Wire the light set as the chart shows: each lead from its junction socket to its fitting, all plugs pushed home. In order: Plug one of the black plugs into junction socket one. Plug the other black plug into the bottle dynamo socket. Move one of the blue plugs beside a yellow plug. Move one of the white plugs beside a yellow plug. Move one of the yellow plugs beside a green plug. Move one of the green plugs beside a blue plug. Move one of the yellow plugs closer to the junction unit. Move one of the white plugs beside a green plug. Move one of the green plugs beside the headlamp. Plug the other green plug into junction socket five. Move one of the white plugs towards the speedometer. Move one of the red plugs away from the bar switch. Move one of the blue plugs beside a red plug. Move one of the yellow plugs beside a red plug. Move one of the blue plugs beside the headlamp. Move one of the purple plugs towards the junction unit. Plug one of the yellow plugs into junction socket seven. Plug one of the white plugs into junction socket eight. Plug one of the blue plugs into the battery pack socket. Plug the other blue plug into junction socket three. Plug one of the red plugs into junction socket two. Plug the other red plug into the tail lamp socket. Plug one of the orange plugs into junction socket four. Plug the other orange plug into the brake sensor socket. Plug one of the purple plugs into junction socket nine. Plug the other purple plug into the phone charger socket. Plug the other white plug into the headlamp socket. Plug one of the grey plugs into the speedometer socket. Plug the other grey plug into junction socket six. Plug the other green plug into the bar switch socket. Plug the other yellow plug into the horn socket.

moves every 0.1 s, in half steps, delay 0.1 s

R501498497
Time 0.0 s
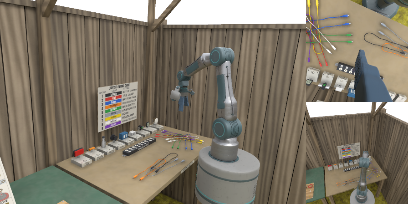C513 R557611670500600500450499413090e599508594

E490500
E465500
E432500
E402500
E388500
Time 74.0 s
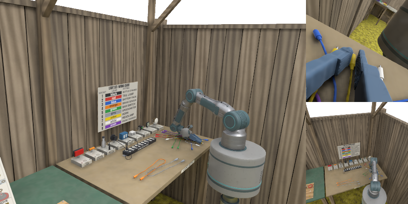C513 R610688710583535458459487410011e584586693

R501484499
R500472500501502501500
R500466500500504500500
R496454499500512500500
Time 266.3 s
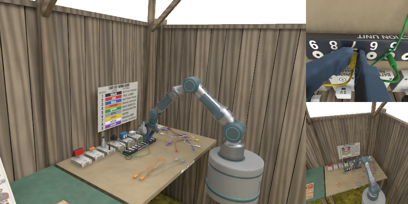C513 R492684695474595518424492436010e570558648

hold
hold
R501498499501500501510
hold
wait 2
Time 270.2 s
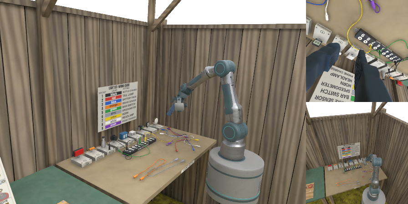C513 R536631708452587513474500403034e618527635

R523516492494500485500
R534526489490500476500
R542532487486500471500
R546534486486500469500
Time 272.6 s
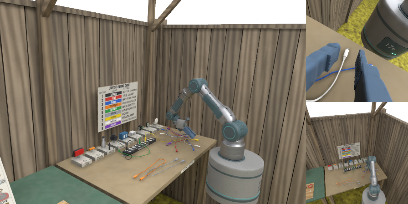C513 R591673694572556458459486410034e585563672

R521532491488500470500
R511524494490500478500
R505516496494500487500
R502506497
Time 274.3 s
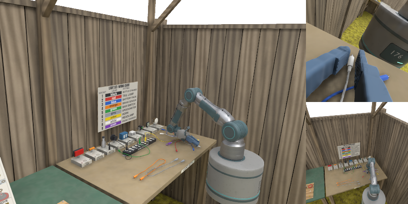C513 R600686692581536453454487412015e580582682

R501508496
hold
R500502497502500501494
hold
hold
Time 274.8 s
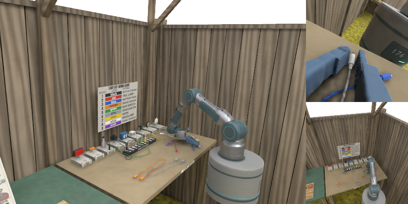C513 R600688691581536453454487412015e579584683

hold
hold
hold
R501490498500502500500
R501480498
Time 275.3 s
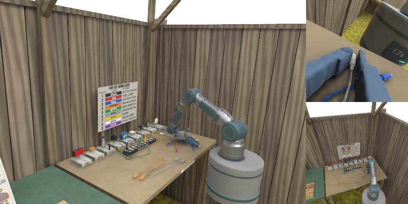C513 R600688691581536453454487412011e579584683

R502470501502500501500
R500466503505500504495
R498460506508502509495
R497454508513504516495
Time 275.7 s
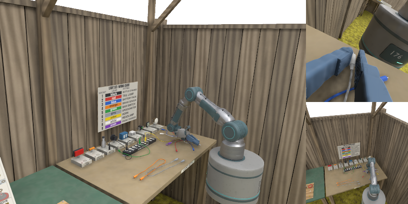C513 R600683692580537453454488412011e581580681

R493456512519506522500
R489460517523508527500
R487464525525508529500
R485466529526506529500
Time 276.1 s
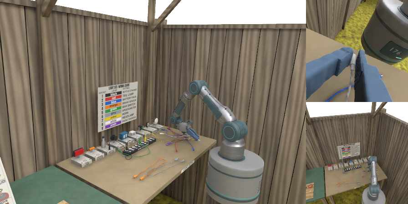C513 R599675695571554456452492413010e588565676

R483468532525506530500
R481468532524508530500
R483468531526508529500
R483468533525506529500
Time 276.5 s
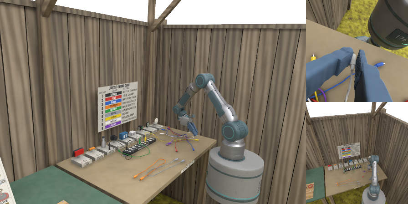C513 R595668702555575464449497414010e597552669

R484466534525506530500
R482466532526508531500
R485464531527508530500
R485462530525506529500
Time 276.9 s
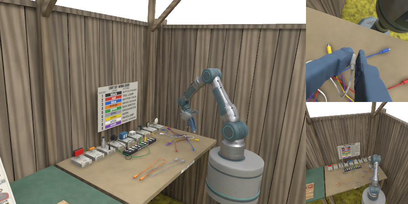C513 R592662710536591477444501417010e606542662

R490460527526506528500
R494458525525508529500
R499456521525508531500
R502454519525506531500
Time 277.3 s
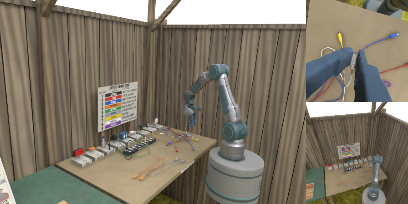C513 R589654716515599494440504420010e615534652

R504452517526506528500
R504450517526508527500
R503450519525508528500
R503450519526506531500
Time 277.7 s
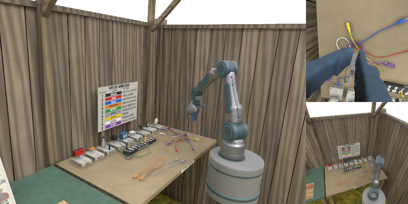C513 R590644720494599512434505425010e625527640

R504450519526506530500
R505450517525508529500
R505450517525508529500
R504450516525506528500
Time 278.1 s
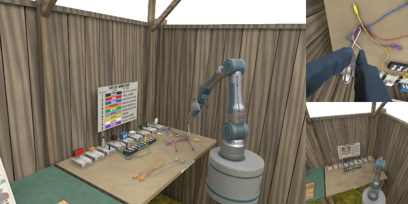C513 R591634725474592531430504429010e632524629

R504450515523506528500
R507448515522508526500
R509432517522508523500
R511410518522510520500
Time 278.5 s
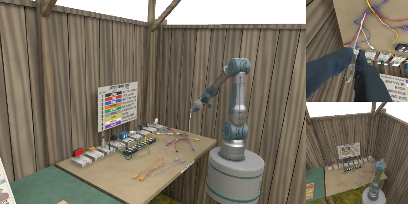C513 R592624729459578547426501433010e635522621

R513376519521512516500
R516350521521516512500
R517332521520516511500
R519326522520518510500
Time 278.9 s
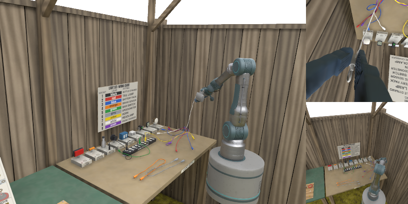C513 R594600733455565562420501440010e638521607

R520324524520518509500
R519322522519518510500
R519322523520516510500
R519322523521518512500
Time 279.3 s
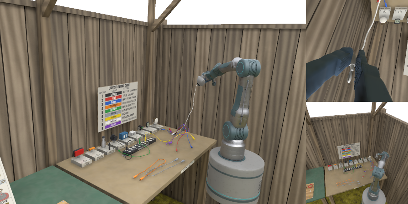C513 R598564738460553575413503451010e640522597

R520322522521518511500
R521322521522518511500
R521324522520518509500
R521328522520516510500
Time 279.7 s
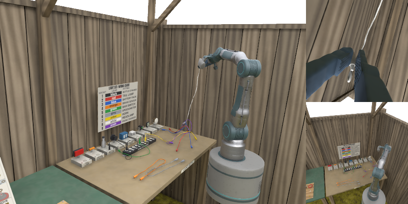C513 R603527743467539586407502463010e640522597

R519350518518514509500
R514382513516512508500
R508432507
hold
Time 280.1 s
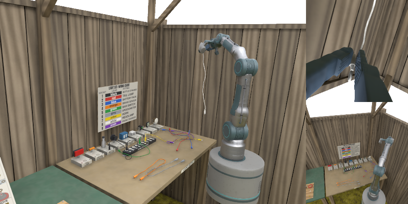C513 R606496747475527593404500473010e639522605

hold
hold
hold
hold
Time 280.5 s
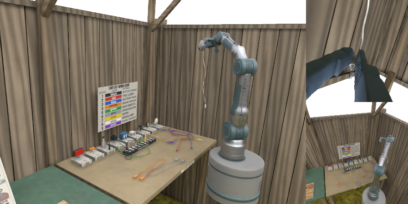C513 R607493748475526593403500474010e639522606

hold
hold
hold
hold
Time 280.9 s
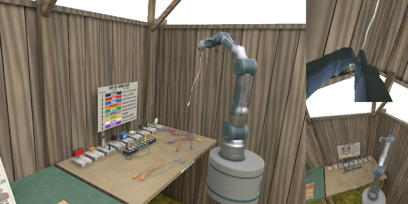C513 R607493748475526593403500474010e639522606

hold
hold
hold
hold
